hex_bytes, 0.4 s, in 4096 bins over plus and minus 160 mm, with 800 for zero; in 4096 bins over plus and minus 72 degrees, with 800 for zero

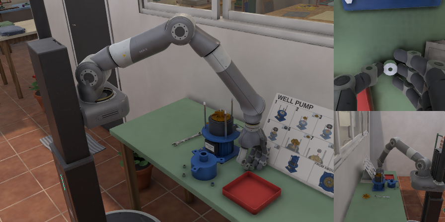R 286 867 1160, 0 100 0, 84 0 54, 22, tips 0 -22 176, 30 17 177, 0 23 179, -30 18 177. Camera 891, -4 45 89, 100 8 0

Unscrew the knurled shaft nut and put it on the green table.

800800800800800800CCC8007A080D8008407FF80087C80F8008407FF
